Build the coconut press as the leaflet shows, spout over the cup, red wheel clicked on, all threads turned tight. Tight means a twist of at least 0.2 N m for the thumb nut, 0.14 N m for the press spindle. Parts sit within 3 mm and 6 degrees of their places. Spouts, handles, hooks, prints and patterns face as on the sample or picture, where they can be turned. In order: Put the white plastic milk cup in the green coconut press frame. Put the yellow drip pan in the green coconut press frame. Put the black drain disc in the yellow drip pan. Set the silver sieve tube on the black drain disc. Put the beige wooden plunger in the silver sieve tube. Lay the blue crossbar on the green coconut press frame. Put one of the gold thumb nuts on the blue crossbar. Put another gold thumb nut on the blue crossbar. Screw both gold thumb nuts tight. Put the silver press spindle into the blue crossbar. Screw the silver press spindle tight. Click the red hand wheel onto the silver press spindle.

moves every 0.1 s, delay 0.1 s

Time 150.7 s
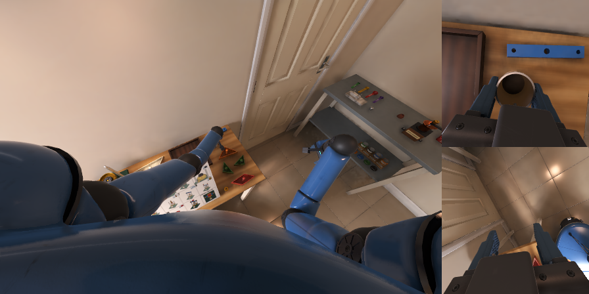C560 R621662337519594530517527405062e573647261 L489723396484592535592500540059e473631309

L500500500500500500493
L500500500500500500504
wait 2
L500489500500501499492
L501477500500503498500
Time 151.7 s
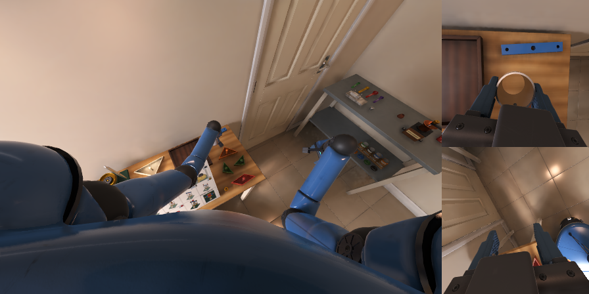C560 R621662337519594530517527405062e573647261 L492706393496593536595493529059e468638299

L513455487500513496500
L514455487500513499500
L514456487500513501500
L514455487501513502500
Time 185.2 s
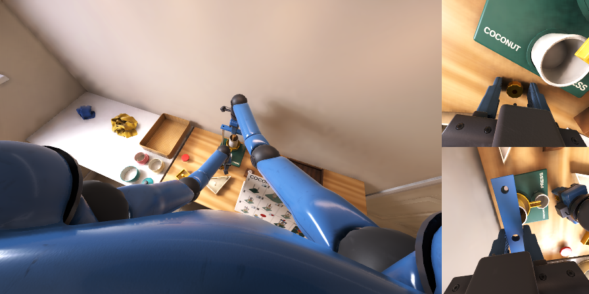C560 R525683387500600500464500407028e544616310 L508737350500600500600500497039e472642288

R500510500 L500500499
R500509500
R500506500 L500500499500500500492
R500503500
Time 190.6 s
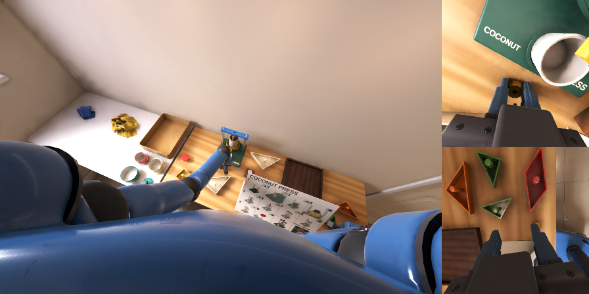C560 R646705250522598503472509404054e554650240 L508737350500600500600500497026e472642288

R480546486498500515500
R486541492499500510500
R493532496500500505500
R496520498
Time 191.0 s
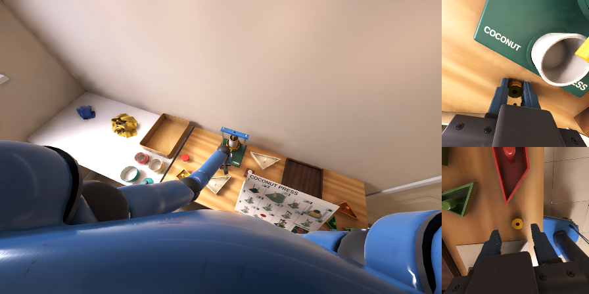C560 R637725244501600500471501404054e558650241 L508737350500600500600500497026e472642288

hold
R500500500
hold
hold
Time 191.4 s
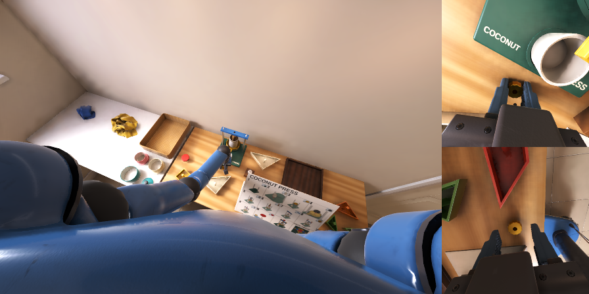C560 R637730243500600500471500404054e560650241 L508737350500600500600500497026e472642288

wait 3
R501500500
hold
hold
R499507501
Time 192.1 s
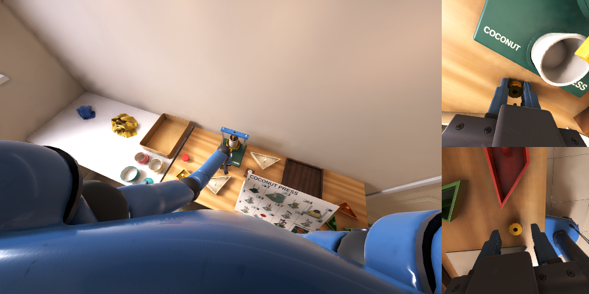C560 R637730243500600500471500404054e560650241 L508737350500600500600500497026e472642288

R499515501499499500500
R499516500
R500512500
R500506500
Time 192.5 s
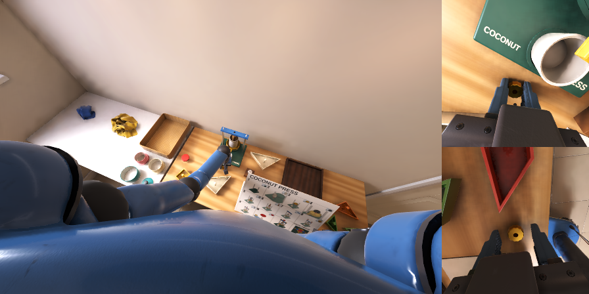C560 R637736243500600499472499404054e561650241 L508737350500600500600500497026e472642288

hold
hold
R500500500500500500464
hold
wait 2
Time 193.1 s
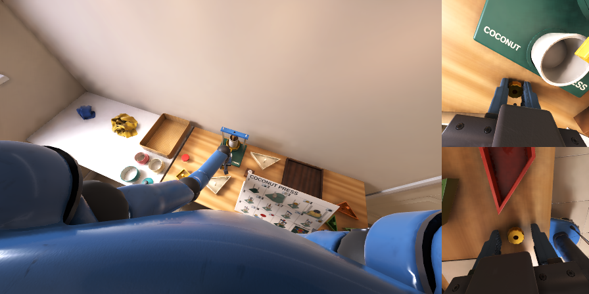C560 R637737243500600499472499404054e562650241 L508737350500600500600500497026e472642288

R500500500
hold
hold
hold
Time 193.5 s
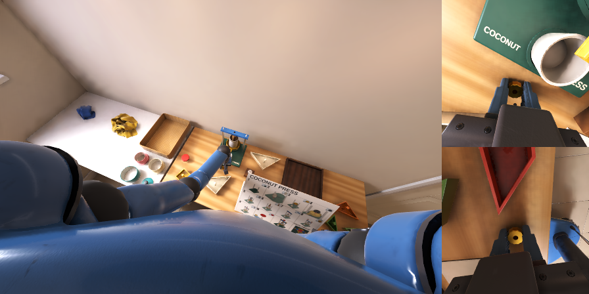C560 R637737243500600500472499404026e562650241 L508737350500600500600500497026e472642288

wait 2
R503486500500500499500 L500488500501499500500
R507472502500500498500 L500474502502499500500
R515461505501500493500 L499462507505499497500
R523456509501500488500 L499455512509499495500
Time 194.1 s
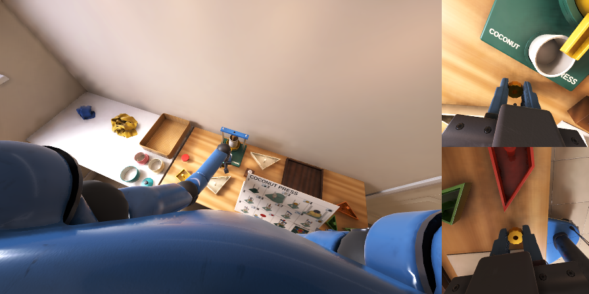C560 R639729244503600500472500404026e560650241 L508729350501600502600499498026e470644285

R528455513501497485500 L499453516512499493500
R529456517501493485500 L499453521513499493500
R527457522500490489500 L499454525511498494500
R524458527500488493500 L499456527508498496500
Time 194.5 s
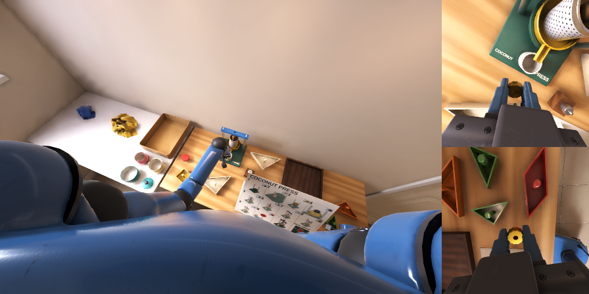C560 R651709251524597502480507402026e558650241 L508708359511597520599489499026e464647277

R517461533500487496500 L499458529504498499500
R511463538499486498500 L499459530501498500500
R503467542499485500500 L499462532496498502500
R494471545500485500500 L499465533492498504500
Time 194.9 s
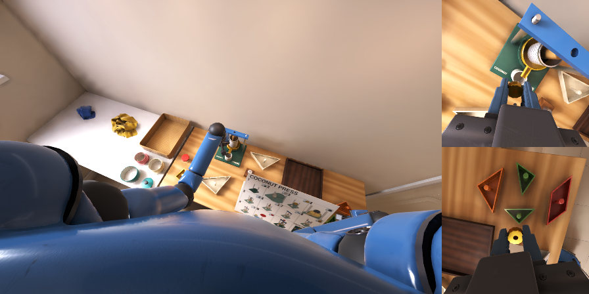C560 R658691266529596507501507400026e564650242 L507690371512596525599487501026e466645283

R486477547500484500500 L500469534488498506500
R479482547500483500500 L501473535486498507500
R474486546500482500500 L502481536488499506500
R470490545500482500500 L502491532491499504500
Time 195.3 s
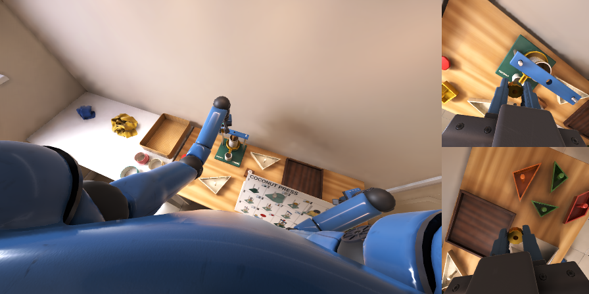C560 R650682287526596513526506404026e567650244 L507677387502600507600497506026e474632307

R467492543500482500500 L501503520495499502500
R464494541499482500500 L500511508
R463495540500481500500 L500510501
R462496540500481500500 L500503500
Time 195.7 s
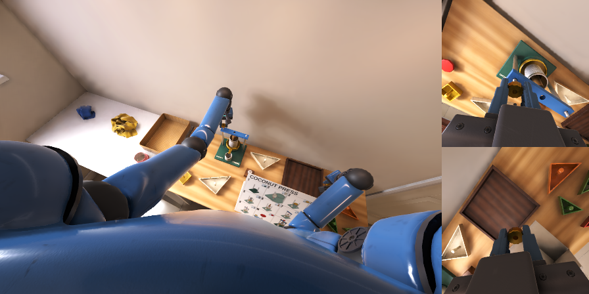C560 R635678306523596518552504415026e566650245 L507679394500600500600500507026e478619320

R461498539500481500500
R460499538500481500500
R460500538500482500500
R459500538500482500500
